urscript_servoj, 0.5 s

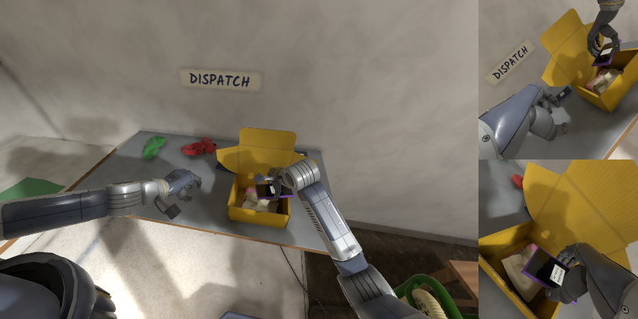R joints 11 39 -42 93 15 -86 21, 546 -43 155, 0 0 -100, 96 27 0, 62, tips 15 10 125, 21 88 125, 4 88 125, -13 88 122, -28 83 109. L joints 82 98 -115 124 26 -22 68, 451 233 201, 29 -11 -95, -89 33 -31, 22, tips 15 -21 124, 15 -72 125, 6 -44 74, -10 -40 66, -21 -39 60. Torso joints 618. Base. Head 10 42. Camera 116 16 685, 73 13 -67, 17 -98 0
servoj([0.1888, 0.6838, -0.7336, 1.6213, 0.2570, -1.5009, 0.3659]) # right
rq_move(89) # right
set_thumb([0.015, 0.010, 0.125]) # right
set_index([0.021, 0.088, 0.125]) # right
set_middle([0.004, 0.088, 0.125]) # right
set_ring([-0.013, 0.088, 0.122]) # right
set_little([-0.028, 0.083, 0.109]) # right
servoj([1.4271, 1.7098, -2.0012, 2.1716, 0.4476, -0.3802, 1.1891]) # left
rq_move(197) # left
set_thumb([0.015, -0.021, 0.124]) # left
set_index([0.015, -0.072, 0.125]) # left
set_middle([0.006, -0.044, 0.074]) # left
set_ring([-0.010, -0.040, 0.066]) # left
set_little([-0.021, -0.039, 0.060]) # left
set_torso([0.618])
set_base([0.000, 0.000, 0.0000])
set_head([0.1747, 0.7346])

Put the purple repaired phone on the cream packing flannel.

servoj([0.0095, 0.7302, -0.7363, 1.4912, 0.0813, -1.5290, 0.6799]) # right
rq_move(129) # right
set_thumb([0.016, 0.036, 0.121]) # right
set_index([0.021, 0.070, 0.124]) # right
set_middle([0.004, 0.081, 0.124]) # right
set_ring([-0.012, 0.084, 0.122]) # right
servoj([1.4274, 1.7096, -2.0008, 2.1726, 0.4474, -0.3806, 1.1893]) # left
rq_move(198) # left
set_thumb([0.015, -0.022, 0.124]) # left
set_little([-0.021, -0.039, 0.059]) # left
